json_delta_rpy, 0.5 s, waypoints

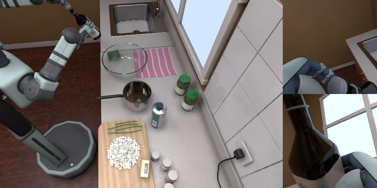R 613 61 234, 67 69 -28, 72 -49 49, 62, tips 13 5 105, 16 80 106, 3 79 106, -12 77 102. L 539 95 391, 43 -16 -89, -45 -89 -6, 24, tips 13 -19 104, 20 -57 105, 5 -53 105, -8 -36 47. Camera -43 -899 965, 47 34 -81, 60 -80 1

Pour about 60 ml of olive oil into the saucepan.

{"right": {"position": {"x": 0.1, "y": 0.0, "z": 1.5}, "rotation": {"roll": 0.0, "pitch": -0.4, "yaw": 0.0}, "grip": 0.59, "thumb": {"thumb_x": 1.2, "thumb_y": 42.8, "thumb_z": -10.9}, "index": {"index_x": 1.6, "index_y": -12.1, "index_z": 2.0}, "middle": {"middle_x": 1.2, "middle_y": -15.8, "middle_z": -1.9}, "ring": {"ring_x": 1.5, "ring_y": -8.5, "ring_z": 0.0}}, "left": {"position": {"x": -0.5, "y": -0.1, "z": 0.1}, "grip": 0.11, "thumb": {"thumb_x": 0.6, "thumb_y": -12.7, "thumb_z": -2.9}, "index": {"index_x": -1.0, "index_y": 8.2, "index_z": -2.1}, "middle": {"middle_x": 0.3, "middle_y": 4.0, "middle_z": -1.4}, "ring": {"ring_x": 0.0, "ring_y": 0.0, "ring_z": -0.1}}}
